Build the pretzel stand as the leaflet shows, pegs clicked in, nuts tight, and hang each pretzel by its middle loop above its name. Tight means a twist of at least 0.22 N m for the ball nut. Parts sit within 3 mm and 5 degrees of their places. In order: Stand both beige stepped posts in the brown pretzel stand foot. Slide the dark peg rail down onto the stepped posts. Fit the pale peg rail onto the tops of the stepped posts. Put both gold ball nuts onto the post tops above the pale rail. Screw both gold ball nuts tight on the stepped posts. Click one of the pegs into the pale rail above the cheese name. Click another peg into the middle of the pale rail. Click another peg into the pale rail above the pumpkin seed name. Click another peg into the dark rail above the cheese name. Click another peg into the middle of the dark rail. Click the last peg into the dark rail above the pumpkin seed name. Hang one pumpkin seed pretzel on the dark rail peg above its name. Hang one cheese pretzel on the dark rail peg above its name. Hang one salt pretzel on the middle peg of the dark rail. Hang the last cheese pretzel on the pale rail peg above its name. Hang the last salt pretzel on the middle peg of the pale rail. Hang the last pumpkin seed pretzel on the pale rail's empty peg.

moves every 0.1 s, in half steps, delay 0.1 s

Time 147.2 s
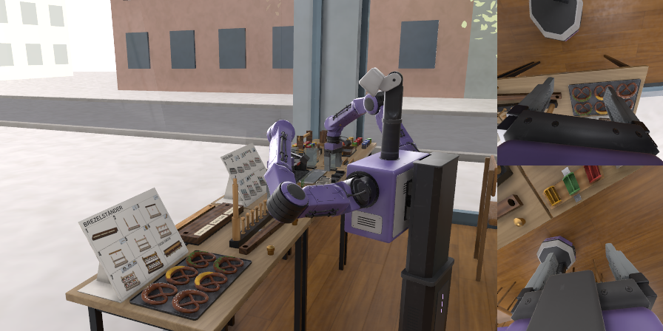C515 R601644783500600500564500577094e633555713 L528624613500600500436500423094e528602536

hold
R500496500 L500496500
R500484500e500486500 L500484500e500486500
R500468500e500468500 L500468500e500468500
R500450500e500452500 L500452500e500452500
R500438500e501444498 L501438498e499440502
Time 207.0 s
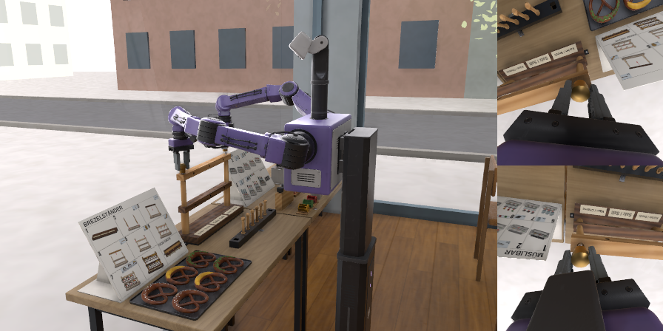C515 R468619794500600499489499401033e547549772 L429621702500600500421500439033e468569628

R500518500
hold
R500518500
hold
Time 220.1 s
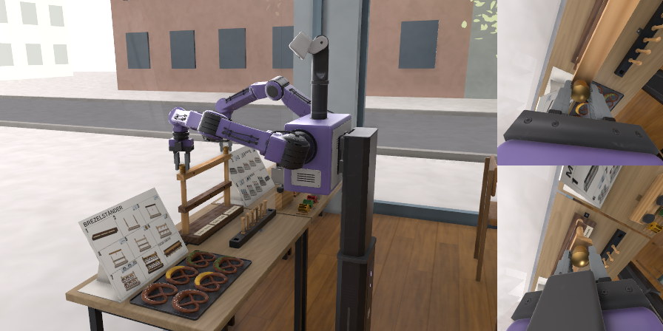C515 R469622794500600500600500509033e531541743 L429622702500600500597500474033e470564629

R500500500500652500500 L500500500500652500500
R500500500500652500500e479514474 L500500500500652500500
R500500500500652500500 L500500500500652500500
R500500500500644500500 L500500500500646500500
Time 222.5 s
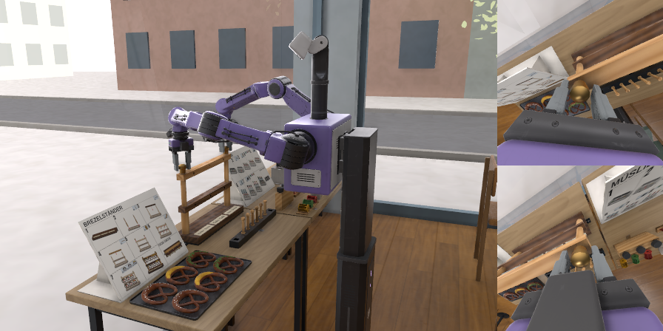C515 R468622794500600500556500583043e533540748 L429622703500600500580500560043e470564629

R500500500500350500500 L501500498500346500500
R501500498500350500500 L500500500500348500500
R500498500500350500500 L500500500500348500500
R500498500500348500500 L500500500500348500500e496512498
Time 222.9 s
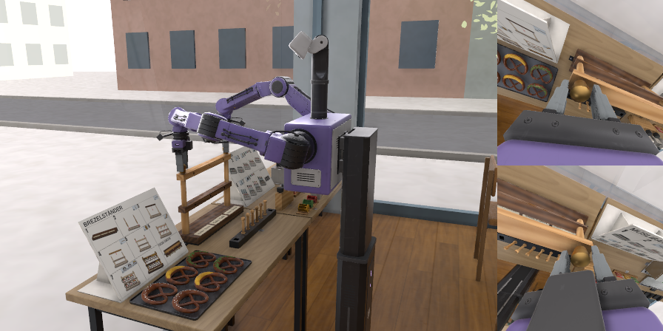C515 R468622794500600499475501597043e536540753 L429622702500600500507500600043e469565629

R500498500500348500500 L500500500500348500500
R500500500500350500500 L500500500500348500500
R500500500500350500500 L500500500500348500500
R500500500500350500500 L500498500500348500500
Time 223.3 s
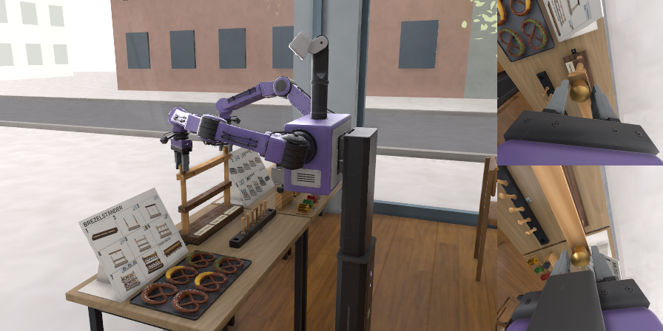C515 R468622794500600500410501544043e540542759 L429622702500600500429500570043e469567628

R500500500499350502500 L502498501500348500500
R500500500499350502500 L502498501500348500500
R501500498499350502500 L503500499500348500500
R501500498500358500500 L501500498500354500500
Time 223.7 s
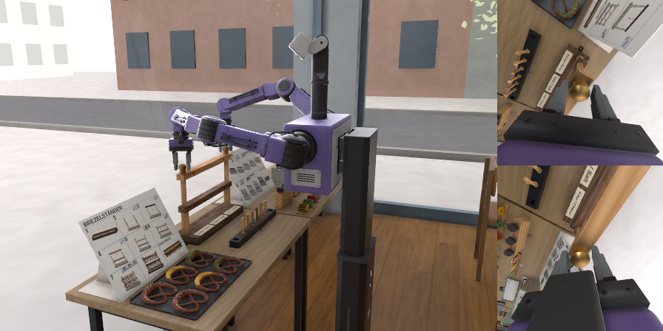C515 R468622794500600499408500462043e544544765 L429622703500600500400500492043e469568628

R500500500500396500500 L501500498500394500500
R500498500 L500500500
hold
hold
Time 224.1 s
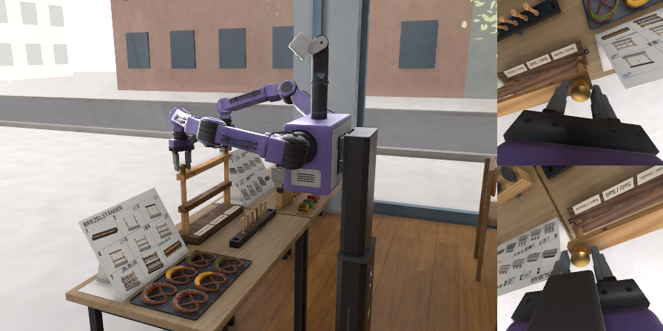C515 R468622794500600499442500419043e546547769 L429622703500600500420500440043e468569628

hold
hold
R500500500500548500487 L500500500500548500487
R500500500500596500500 L500500500500596500500
R500502500500634500500 L500500500500634500500
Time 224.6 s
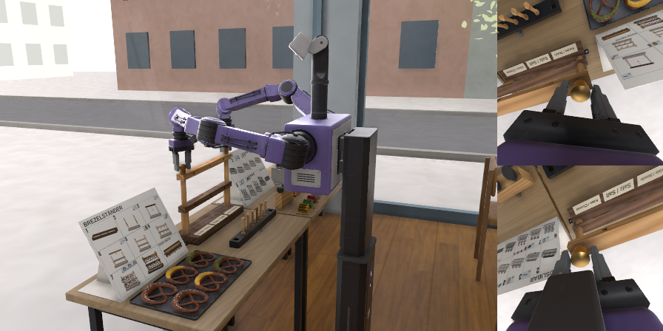C515 R468622794500600499439500421033e546547769 L429622703500600500418500443035e468569628

R500502500500648500500 L500502500500648500500
R500502500500650500496 L500502500500650500500
R500502500500652500500 L500502500500652500496
R500502500501652498500 L500502500500652500500
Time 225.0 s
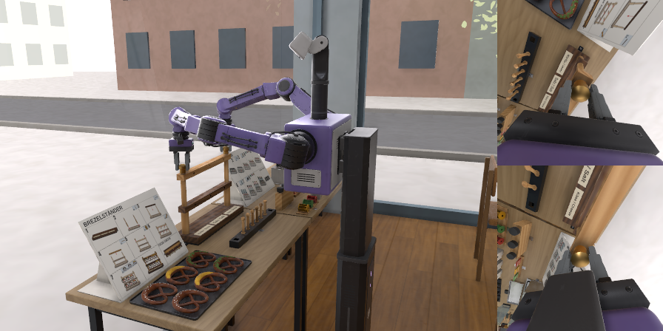C515 R468622794500600499401500487033e543544764 L429622702500600500401500517034e469568628

R500502500501652498500 L500502500500652500500
R500502500501652498500 L500502500500652500500
R500502500500652500500 L500502500499652502500
R500502500500652500500 L499502502499654502500
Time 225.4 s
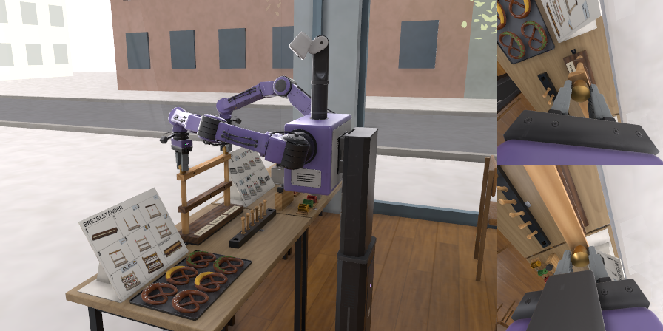C515 R468622794500600500426500567033e540541758 L429622702500600500448500586033e469566629

R500502500500652500500 L499502502499654502500
R499502502498652499500 L497502501500654500500
R499502502498652499500 L497502501500652500500
R499502502498652499500 L498502499500652500500
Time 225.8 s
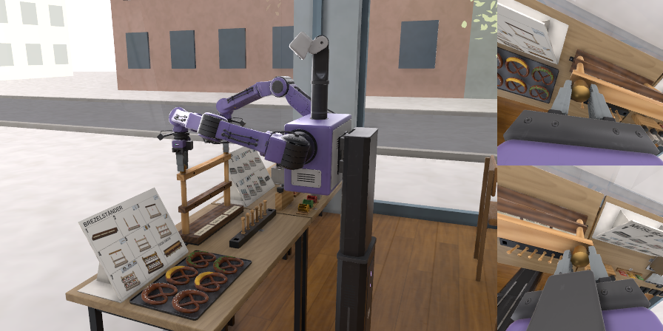C515 R469622794500600500502500600033e536540752 L429622702500600500532500595033e469565629

R500502500500652500500 L500502500500652500500
R500502500500652500500 L500502500500652500500
R500502500500652500500 L500502500500652500500
R500502500500652500500 L500502500500652500500
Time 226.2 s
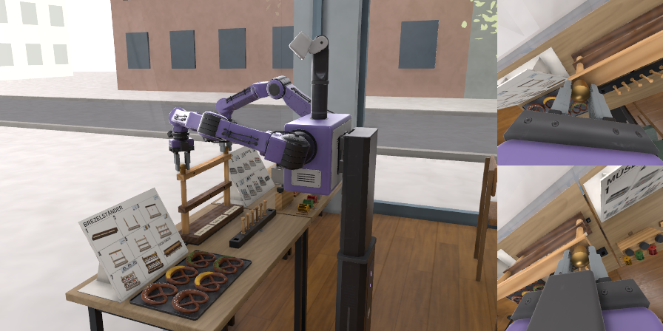C515 R469622794500600500584501555033e532541745 L429622702500600500596500528033e470564629

R500502500500652500500 L499502502500652500500
R500502500500652500500 L499502502500654500500
R500502500500652500500 L499502502500654500500
R498502499498652499500e479514474 L500502500500654500500
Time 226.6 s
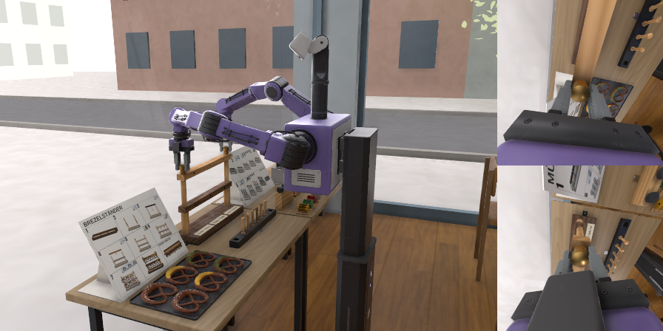C515 R469622794499600500598500482033e530542742 L429622702500600500589500454033e470564629

R498502499498652499500 L500502500500652500500
R500502500501652498500 L500502500500652500500
R500502500501644498500 L499502502500644500500
R500502500501604498500 L499502502500604500500
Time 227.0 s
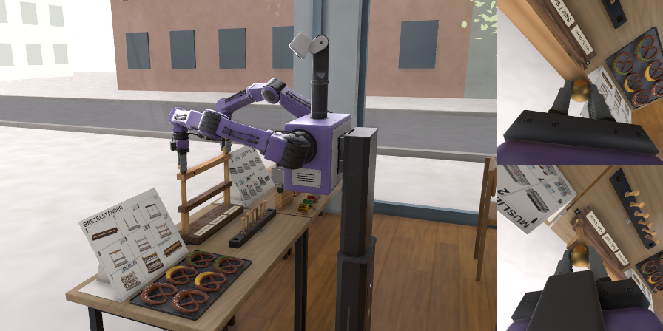C515 R468623794500600499551500414033e527544738 L429622702500600500523500403033e470563629

R500502500500558500500 L499500502500558500500
hold
hold
hold
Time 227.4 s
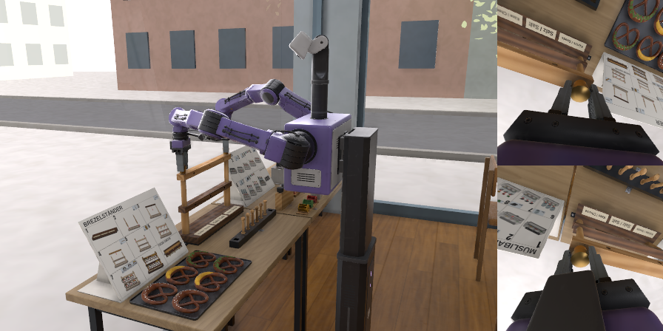C515 R469623794500600500507500400033e526545737 L429622702500600500478500402033e470563630

hold
R500502500500456500510 L500500500502456501510
R500500500500410500500 L500500500502412501500
R499500502500374500500e509494513 L500500500500376500500
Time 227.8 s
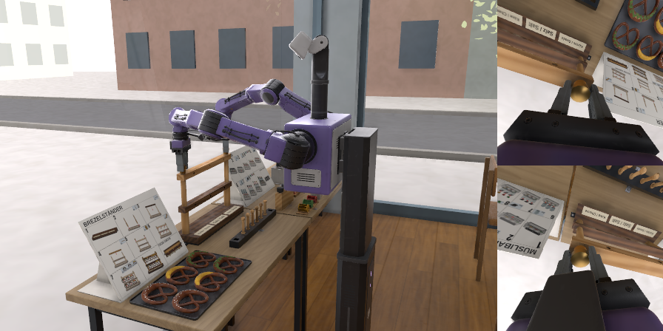C515 R469623794500600500511500401043e526544737 L429622702500600500481500402044e470563630

R499498502500362500500 L500500500500364500500
R500498500500358500500 L500500500500360500500
R500498500500358500500 L500500500500358500500
R500500500500358500500 L500500500500358500500
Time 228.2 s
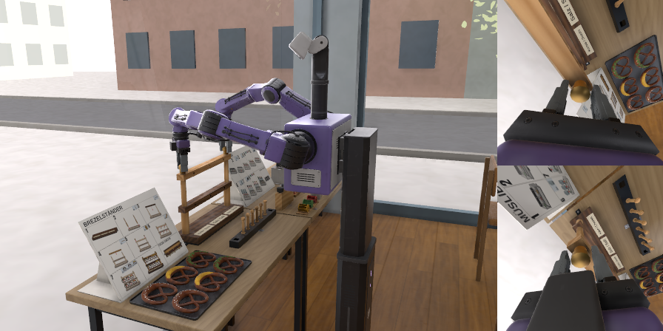C515 R468623794500600500575500434043e527543739 L429622703500600500551500414043e470563629

R500500500500358500500 L500500500500358500500
R500500500500356500500 L500500500502358501500
R500500500500356500500 L500500500502358501500
R501500498500358500500e516494522 L500500500502358501500
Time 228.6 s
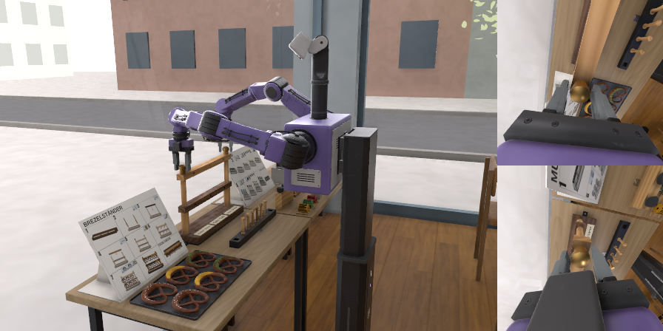C515 R468623794500600500600500508043e530541743 L429622703500600500597500477043e470564629

R501498498500358500500 L501500498500358500500
R500498500500358500500 L501500498500360500500
R500498500500358500500 L500500500500360500500
R500500500500358500500 L500500500500360500500
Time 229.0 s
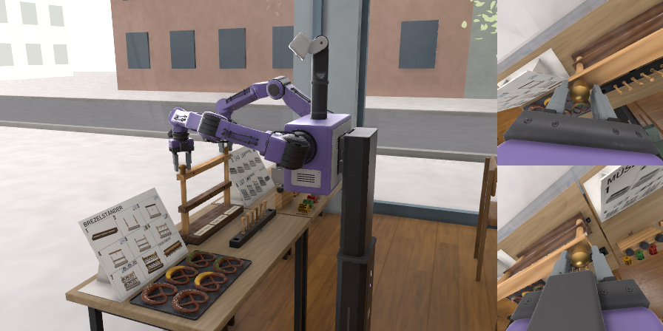C515 R468623794500600500563500578043e533540747 L429622702500600500584500554043e470565629

R500500500500358500500 L500498500500358500500
R500500500500358500500 L500498500500358500500
R500500500500358500500 L500498500500358500500
R500500500500358500500 L500500500500358500500
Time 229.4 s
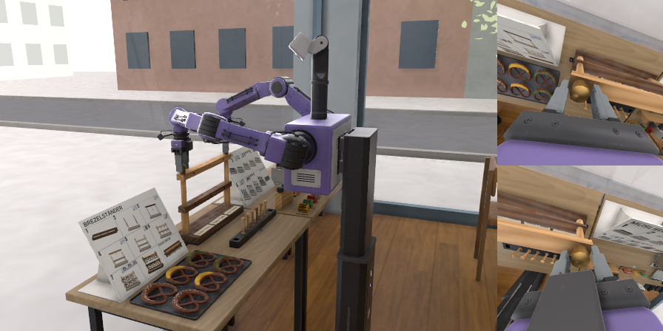C515 R468623794500600500487500599043e537540753 L429622703500600500520500598043e469565629

R500500500500358500500 L500500500500358500500
R500500500500358500500 L500500500500358500500
R502500501500358500500 L501500498500358500500
R500500500500358500500 L501500498500360500500
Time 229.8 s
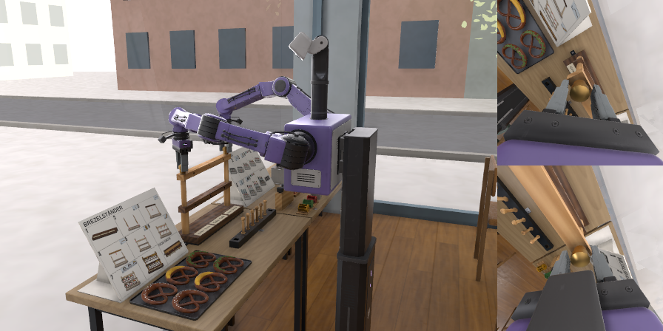C515 R468623794500600500420500559043e540542759 L429622703500600500444500583043e469566629

R501498498500358500500 L501500498500360500500
R501498498500358500500 L500500500500360500500
R500498500500358500500 L500500500502358501500
R500500500500358500500 L500500500502358501500
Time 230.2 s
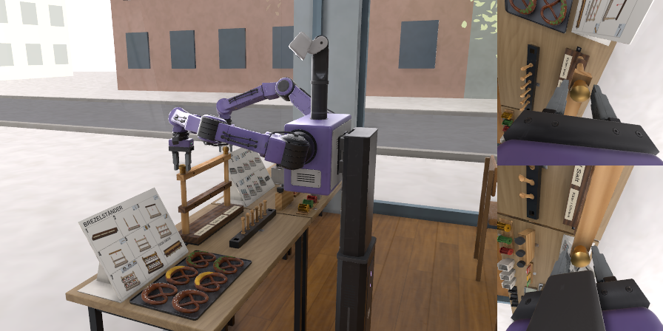C515 R468623794500600500401500483043e543544764 L429622702500600500402500517043e469567629

R500500500499364502500 L500500500500366500500
R500500500499402502500 L502500501501404498500
R500500500499446502500 L500500500500446500500
hold
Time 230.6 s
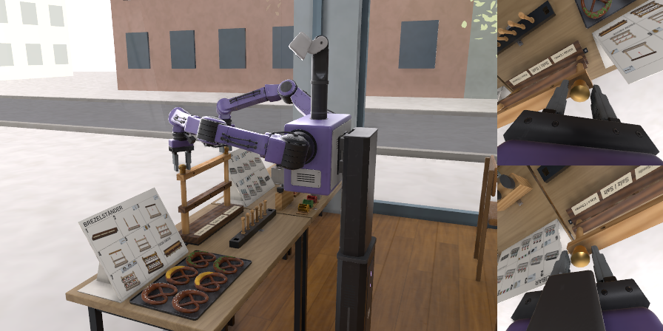C515 R468622794500600499440500420043e546547769 L429622702500600500416500446043e469568628

L501498498500494500500
hold
hold
R500500500500548500487 L500500500500548500487
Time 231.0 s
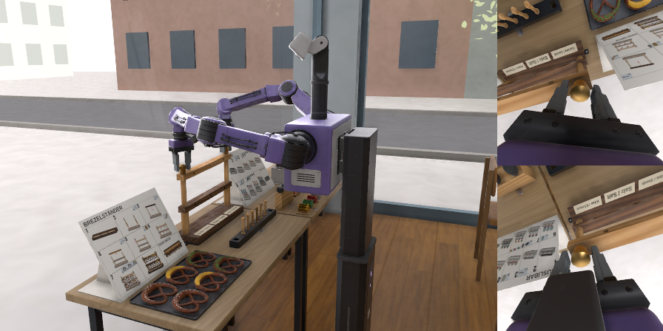C515 R468623794500600499447499415043e546548770 L429622702500600500421500439043e469568628

R500500500500596500500 L500500500500596500500
R500500500500634500500 L500502500500636500500
R500500500501648498500 L500502500500648500500
R500500500501650498500 L500502500500652500496
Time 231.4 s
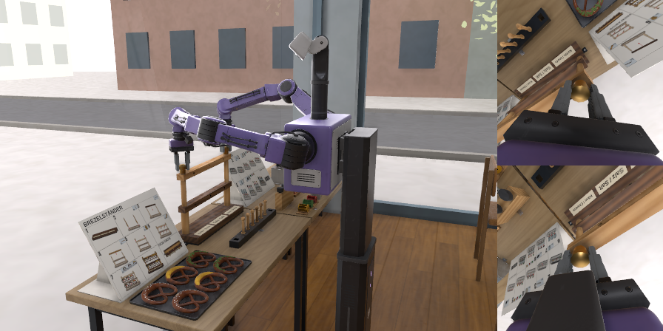C515 R468623794500600499418499443033e545546767 L429622702500600500403500475034e469568628

R500500500501652498496 L500502500499652502500
R500500500500652500500 L500502500499652502500
R500500500500652500500 L500502500499652502500
R500500500500652500500 L499502502500652500500
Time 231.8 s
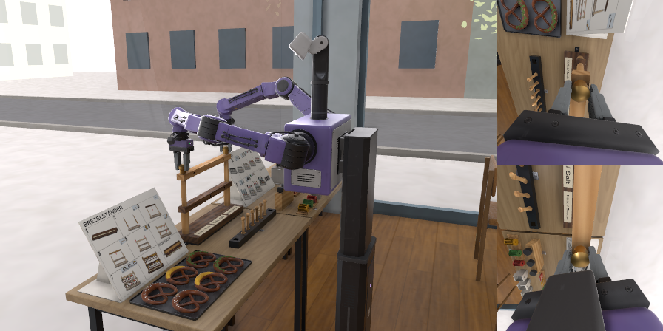C515 R468623794500600499403500525033e542542761 L429622702500600500417500556034e469566629

R500500500501652498500 L499502502500652500500
R500500500501652498500 L500502500500654500500
R500500500498652499500 L500502500500654500500
R500500500500652500500 L500502500500654500500
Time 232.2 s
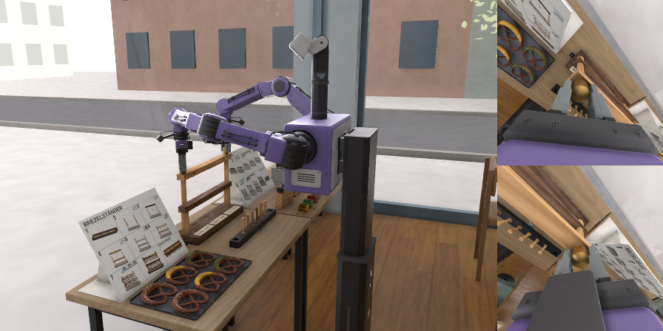C515 R469623794500600500456500590033e538541755 L429622702500600500489500599034e469565629

R500500500500652500500 L500502500500652500500
R500500500500652500500 L500502500500652500500
R500500500500652500500 L500502500500652500500
R500500500500652500500 L498502499500652500500
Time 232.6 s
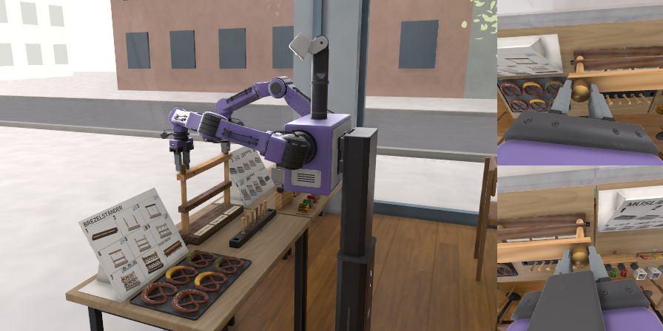C515 R469623794500600499539501592033e534540750 L429622702500600500568500573034e470565629

R500500500500652500500 L498502499500652500500
R500500500500652500500 L500502500500652500500
R500500500501652498500e477510466 L500502500500652500500
R500500500501652498500 L499502502500654500500
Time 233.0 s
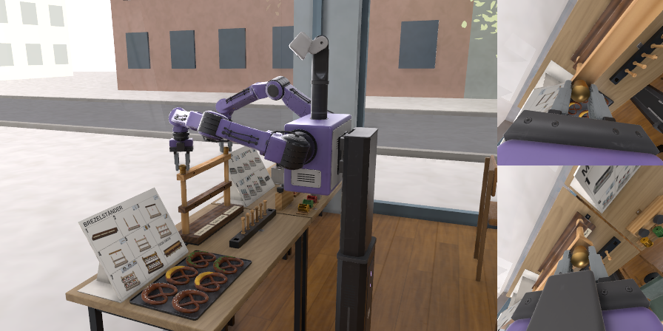C515 R469623794499600499595501530033e531541745 L429622702500600500600500496034e470564629

R500500500501652498500 L499502502500654500500
R500500500500652500500 L500502500500654500500
R500500500500652500500 L500502500500652500500
R500500500500652500500 L500502500500652500500
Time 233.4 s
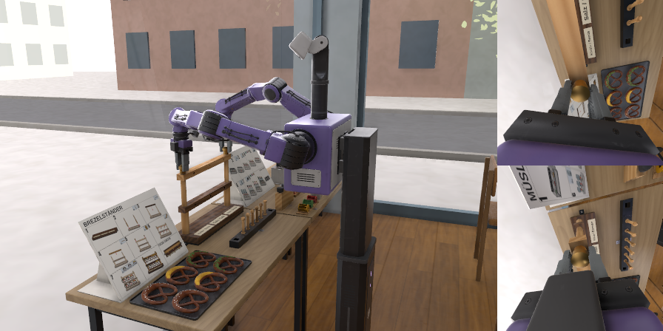C515 R469623794500600500585500447033e528543740 L429622702500600500562500421034e470563629

R500500500500646500500 L500502500500644500500
R500500500500606500500 L500502500500604500500
L500502500500558500500
R500500500
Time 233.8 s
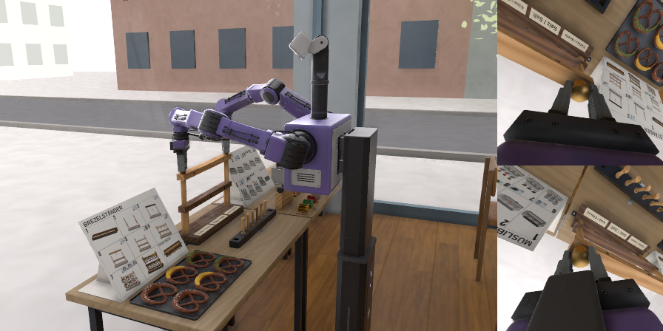C515 R469623794500600500521500402033e526544737 L429622702500600500487500401034e470563629

hold
hold
hold
R500500500500468500510e498502499 L500502500500454500510
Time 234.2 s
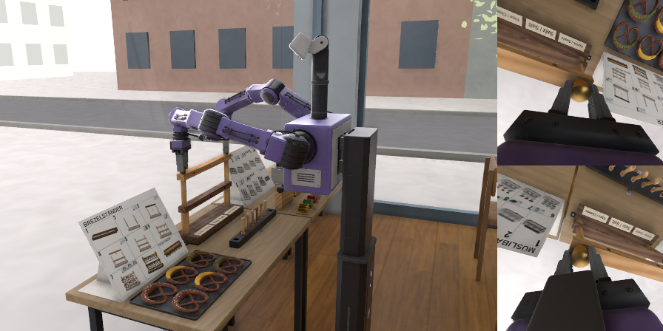C515 R469623794500600500512500401033e526544737 L429622702500600500477500403034e470563629

R500500500500436500500 L500502500500410500500
R500500500500410500500 L499500502500372500500
R500500500500400500500 L500498500502360501500
R500498500500398500500 L500498500502356501500
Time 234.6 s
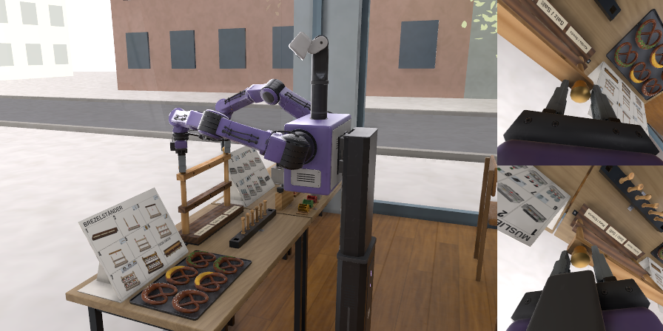C515 R468623794500600499545500411043e526544737 L429623702500600500525500403044e470563630

R500498500500398500500 L500500500502356501500
R500498500500398500500 L500500500500356500500
R500500500500398500500 L500500500501356498500
R500500500500396500500 L500500500500356500500
